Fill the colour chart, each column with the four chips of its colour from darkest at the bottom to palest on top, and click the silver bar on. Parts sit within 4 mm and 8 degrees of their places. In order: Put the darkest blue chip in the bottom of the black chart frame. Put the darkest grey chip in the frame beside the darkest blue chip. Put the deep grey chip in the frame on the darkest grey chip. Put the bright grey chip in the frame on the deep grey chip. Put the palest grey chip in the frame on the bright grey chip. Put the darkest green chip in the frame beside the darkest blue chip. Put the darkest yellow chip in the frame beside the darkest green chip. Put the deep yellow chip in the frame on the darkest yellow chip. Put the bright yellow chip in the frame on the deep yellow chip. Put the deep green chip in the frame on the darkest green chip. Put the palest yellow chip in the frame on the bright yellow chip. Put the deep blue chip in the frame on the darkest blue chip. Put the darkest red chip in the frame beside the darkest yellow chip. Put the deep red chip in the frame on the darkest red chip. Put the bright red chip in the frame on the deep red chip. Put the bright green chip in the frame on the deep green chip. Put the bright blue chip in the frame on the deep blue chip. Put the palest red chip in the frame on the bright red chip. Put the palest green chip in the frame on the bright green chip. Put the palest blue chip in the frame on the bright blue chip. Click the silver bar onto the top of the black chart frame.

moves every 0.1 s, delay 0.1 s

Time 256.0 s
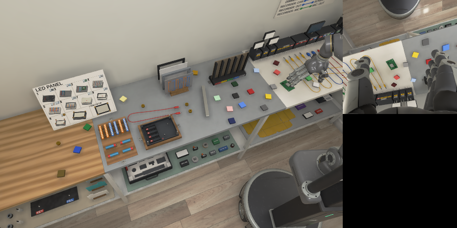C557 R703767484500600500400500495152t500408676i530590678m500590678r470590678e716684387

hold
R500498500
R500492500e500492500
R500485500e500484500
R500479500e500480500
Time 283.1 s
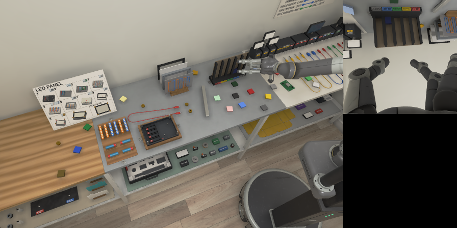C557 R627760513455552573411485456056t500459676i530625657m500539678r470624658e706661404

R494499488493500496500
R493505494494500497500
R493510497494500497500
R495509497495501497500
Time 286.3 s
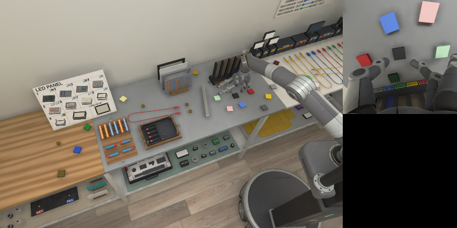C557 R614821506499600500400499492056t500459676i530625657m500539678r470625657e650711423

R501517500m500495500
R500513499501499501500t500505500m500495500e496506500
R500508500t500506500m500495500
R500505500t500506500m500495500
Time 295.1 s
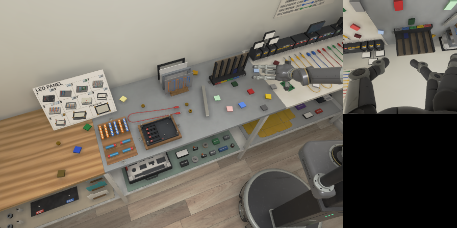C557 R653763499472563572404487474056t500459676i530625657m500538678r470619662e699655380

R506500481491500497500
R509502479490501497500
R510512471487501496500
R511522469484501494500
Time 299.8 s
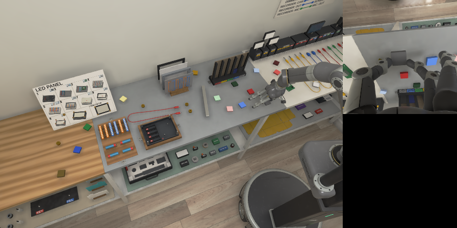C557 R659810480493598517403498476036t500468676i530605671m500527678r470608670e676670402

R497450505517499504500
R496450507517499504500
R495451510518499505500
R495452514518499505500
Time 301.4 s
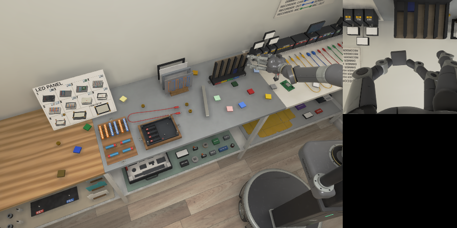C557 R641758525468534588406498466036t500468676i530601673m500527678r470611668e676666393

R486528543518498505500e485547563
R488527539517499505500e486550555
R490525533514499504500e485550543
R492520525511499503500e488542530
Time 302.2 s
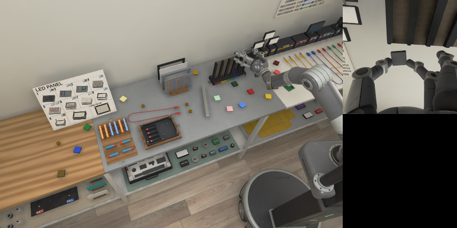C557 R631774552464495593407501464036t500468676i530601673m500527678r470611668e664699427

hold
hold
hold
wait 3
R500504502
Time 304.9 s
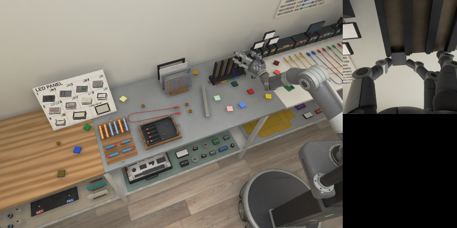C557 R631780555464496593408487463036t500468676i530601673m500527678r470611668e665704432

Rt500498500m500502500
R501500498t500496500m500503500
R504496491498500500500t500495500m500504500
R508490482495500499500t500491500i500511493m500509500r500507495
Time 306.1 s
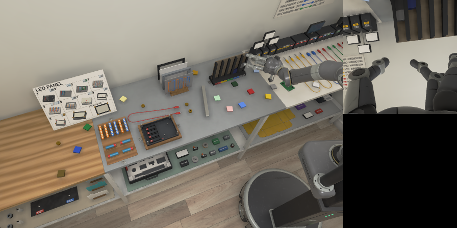C557 R646765529469535588405484473056t500459676i530623658m500538678r470620661e683667404

R529486486485501497500r500504496
R520494494490501497500r500503497
R515498498493501498500
R514498498493501498500
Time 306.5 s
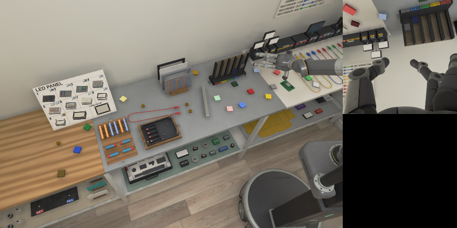C557 R658759522473554580404484478056t500459676i530624657m500538678r470620661e697659394

R517497498493501498500r500503497
R516498498494501499500r500503497
R513502500494501499500r500503497
R512505501494500498500r500503497
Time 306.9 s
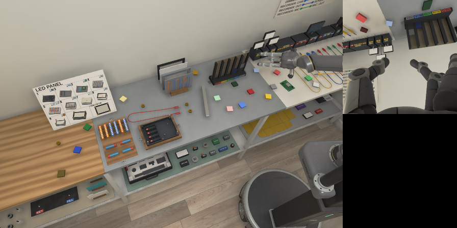C557 R665759521475562574403485481056t500459676i530624657m500538678r470618663e705657393

R512507502494500498500
R512507503494501499500
R511506503494501499500
R511506502495500499500r500506495
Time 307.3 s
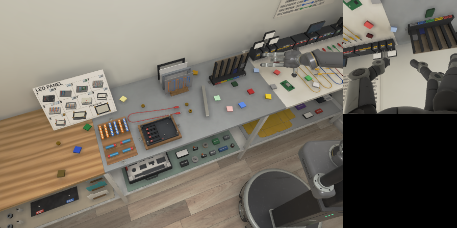C557 R670762522478569569403486483056t500459676i530624657m500538678r470616665e712658397

R514512503493500498500
R519524507487501497500
R522536510483502496500r500505496e511516535
R520542510482502496500r500505496
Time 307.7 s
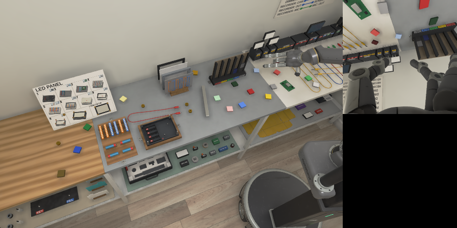C557 R677768523481578559402487486056t500459676i530624657m500538678r470618663e718660404

R515543508482502495500r500505496
R511544507482502495500r500504496
R508545507482502495500
R507546506482502495500
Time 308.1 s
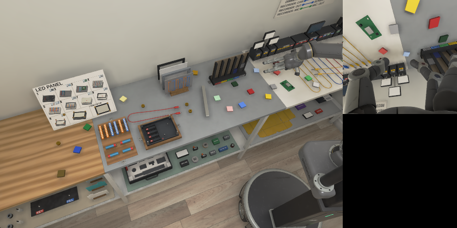C557 R684787526488593536401491492056t500459676i530624657m500538678r470623659e720671422

R505545504483502496500
R504541503485502496500
R501534503488501496500
R500527502491501497500
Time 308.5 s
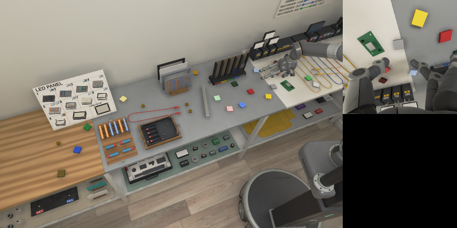C557 R687807528496599511400496496056t500459676i530624657m500538678r470624657e717688440

R500520500494501498500
R501512500497500499500
R500505500498500500500
hold
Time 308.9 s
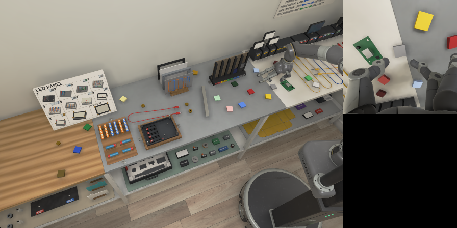C557 R687816528499600501400499497056t500459676i530624657m500538678r470624657e714698446

R500501500
hold
hold
hold
R499505498501498500500
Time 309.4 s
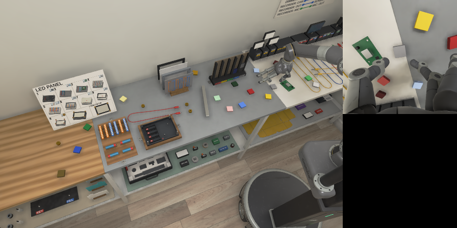C557 R687817528499600500400499497056t500459676i530624657m500538678r470624657e714699447

R498512496501496500500
R499518497500496500500
R499520499500496500500t500504500m500496500
R500517500t500505500m500495500
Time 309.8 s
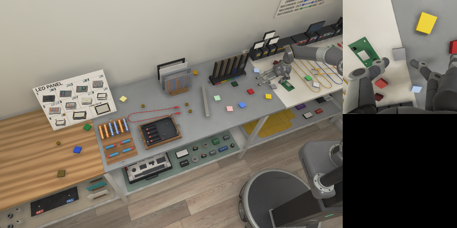C557 R686822527499600500400499493056t500459676i530624657m500538678r470624657e714700448

R500513500t500505500m500495500
R500508500t500505500m500495500
R500505500t500505500m500495500
R500503500t500505500m500495500
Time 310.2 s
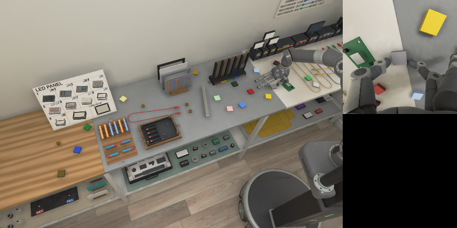C557 R686828527499600500400499491046t500464676i530624657m500533678r470624657e714704450

Rt500505500m500495500
Rt500505500m500495500
Rt500505500m500495500
Rt500502499m500498499
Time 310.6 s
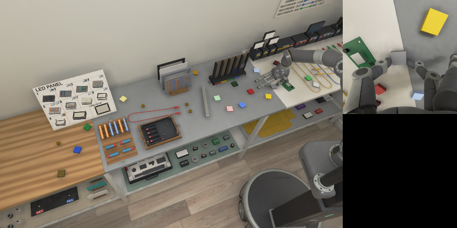C557 R687828527500600500400500491037t500467676i530624657m500527678r470624657e714704450

Rt500505499i500495504m500494498r500495504
Ri500493506m500493497r500493506
Rt500506499i500492506m500493498r500492506
R499501499i500492506r500492506
R499497499501499501500i500492506r500492506
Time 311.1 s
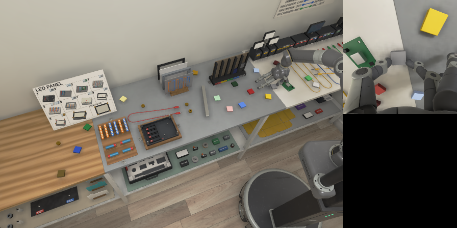C557 R687828527500600500400500491036t500467676i530618662m500526677r470618662e714704450

R500490499502499501500i500492505r500492505
R500479499505499501500i500492505r500492505
R499470498508499502500i500492505r500492505
R498462497511499503500i500493504r500494504
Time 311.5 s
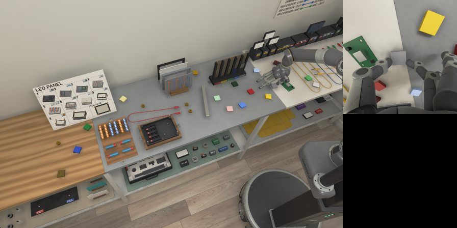C557 R686823527499600504401499489036t500468676i530608669m500526678r470609669e714699447

R498457497514498504500i500494504r500494504
R496454495516498504500
R494452494517498504500
R491452494517497504500
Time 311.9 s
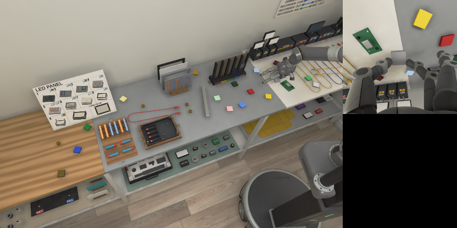C557 R685805526493597525401496487036t500468676i530601673m500526678r470602673e718681433

R490453494517497504500
R489454493518498504500
R486456492517498504500
R483459492516498504500
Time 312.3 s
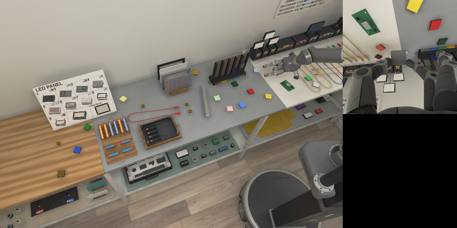C557 R680784524486586550402494482036t500468676i530600674m500526678r470601674e718666415

R482463494516498504500
R483471495513498503500
R485480496509498502500
R488486498507499501500
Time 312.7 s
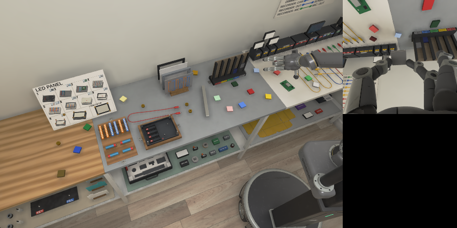C557 R673767521479571567403493477036t500468676i530600674m500526678r470601674e712659400

R489486498507499501500
R487485497507499501500
R486486499508499502500e483499488
R482489501509499502500e483501493
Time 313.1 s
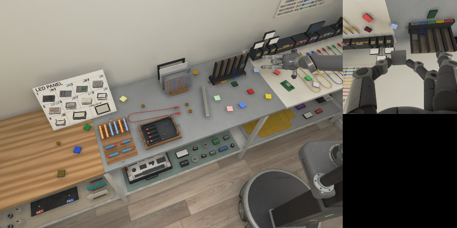C557 R667761520477563574403494475036t500468676i530600674m500526678r470601674e704657393

R479491502509499502500e484502496
R478491502509499502500e484502498
R473496508512499502500e476507506
R465505517516498503500
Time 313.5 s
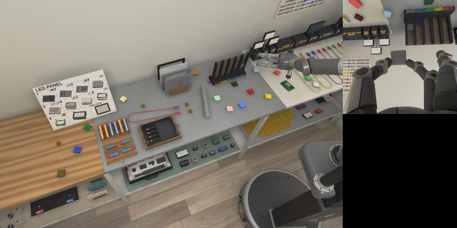C557 R658756521473552581404494472036t500468676i530600674m500526678r470601674e697658391

R462515526518498504500
R466521531518498504500
R473523532518497504500
R477525533518497504500e471546549
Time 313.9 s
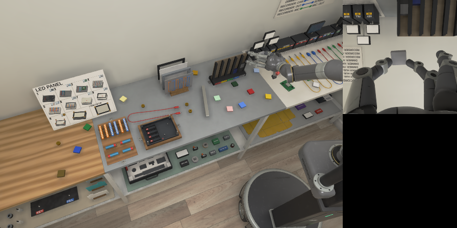C557 R642760531469529590405496469036t500468676i530600674m500526678r470601674e680668403

R481526533517497504500e481548550
R486525531515498504500e484549544
R489521525512498503500e487544534
R491516519509498502500e491535525
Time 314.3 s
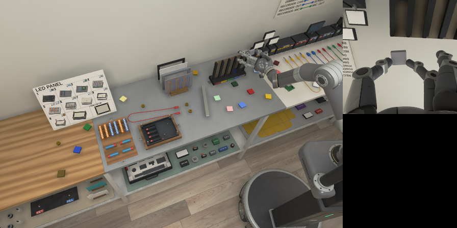C557 R634769546465505594406499465036t500468676i530600674m500526678r470601674e670688422

R495510514506499502500
R498506508
R499503504501499500500
hold
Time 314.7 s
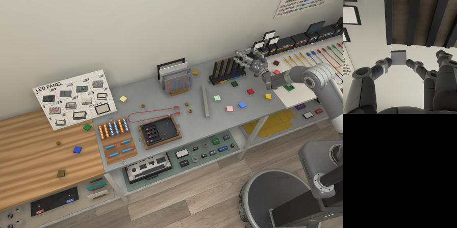C557 R631774552464495593407500464036t500468676i530600674m500526678r470601674e667698429

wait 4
R500500500
hold
hold
R499503502502501500500
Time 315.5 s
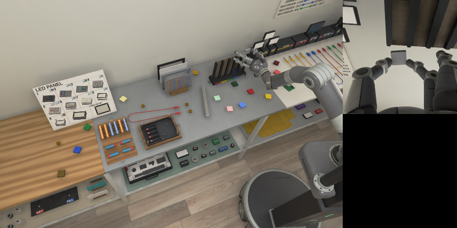C557 R631775553463495593407501463036t500468676i530600674m500526678r470601674e667699430

R499506503503501499500
R499508502
R500506501
R500503500500500501500
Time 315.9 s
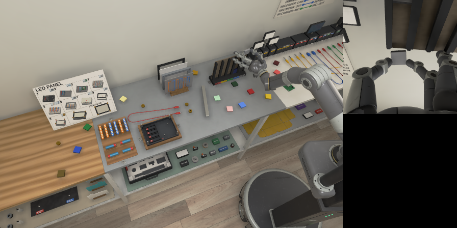C557 R630777553464493593407503464036t500468676i530600674m500526678r470601674e666702431

R499501500499500503500
R500501500497500508500
R503501501495500511500
R502501502497499508500
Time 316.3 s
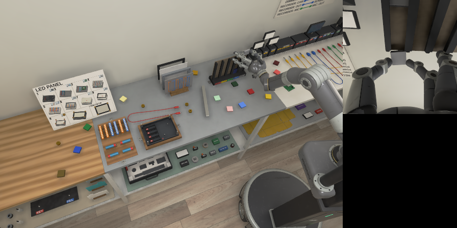C557 R630778554464493593407496464036t500468676i530600674m500526678r470601674e666703432

R500501503499499503500
R499502502499500500500
R500503501498500499500
hold
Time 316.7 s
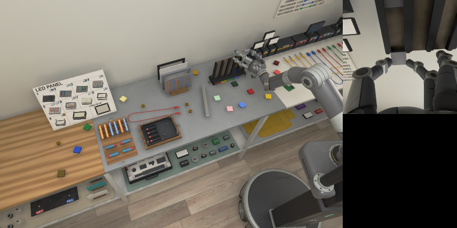C557 R630778555464493593408488464036t500468676i530600674m500526678r470601674e667703433

R500501500
hold
hold
hold
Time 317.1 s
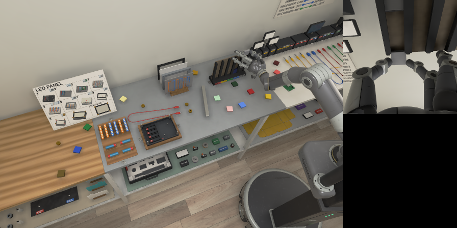C557 R630779555464495593408489464036t500468676i530600674m500526678r470601674e667703433

R500501500
R500503500t500504499m500496499
Rt500501500m500499500
R500502500t500499500m500501500
Rt500498500m500502500
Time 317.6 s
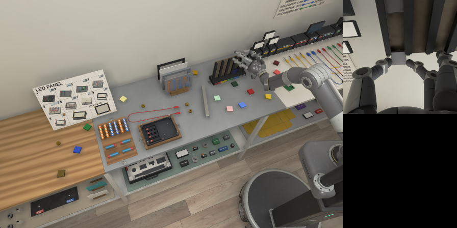C557 R630780555464495593408489464036t500467676i530600674m500527678r470601674e667704433

R501500499t500496500m500503500
R507497493499500499500t500495500m500504500
R516495486497499497500t500493500i500512493m500509500r500512493
R528495482494497495500t500495500i500516490m500508500r500516490
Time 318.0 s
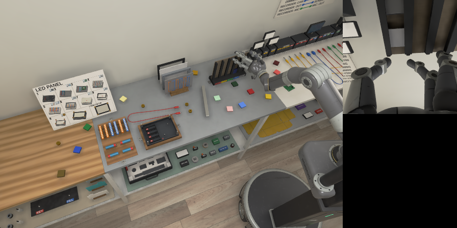C557 R631780553464496593407489464043t500464676i530600674m500530678r470601674e668702433

R538498483491495492500i500519487m500506500r500516489
R545501485488494490500i500511491m500503500r500513490
R550504486487494488500i500509493r500509492
R552505488486494488500r500506495
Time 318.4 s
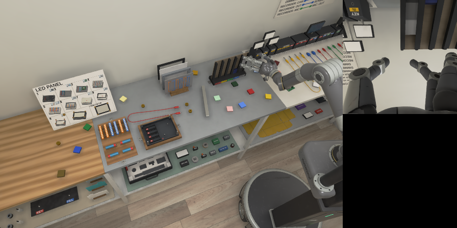C557 R647780546459511590409495459055t500460676i530619662m500538678r470618663e676689428

R552506490486494488500i500504496
R551507491486493488500r500502498
R551508492486493488500
R552509493486494488500i500501499
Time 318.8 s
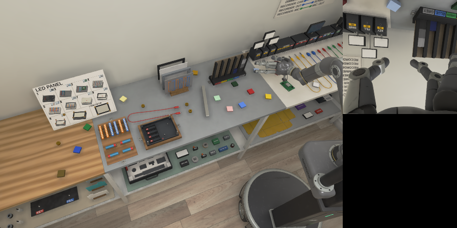C557 R669783541455536582413502451056t500459676i530623658m500538678r470624657e689679425

R552509493485494488500
R552509494485494487500e518496502
R552510495486494487500e513501505
R551511495486494488500e510506509
